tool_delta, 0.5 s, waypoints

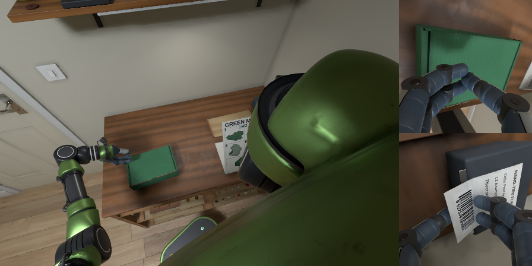R 432 821 697, 7 90 44, -18 -42 89, 19, tips 0 -18 146, 12 18 147, -12 19 147. L -333 763 348, 45 87 21, 79 -50 36, 0, tips 0 4 144, 12 -6 146, -12 -4 146. Base. Head -41 57. Camera 1709, 0 84 54, 100 0 0

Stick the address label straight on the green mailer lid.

R499496496500500500487t500506499i500494499m500494499 Lt500499499i500500500m500501499 B500500500
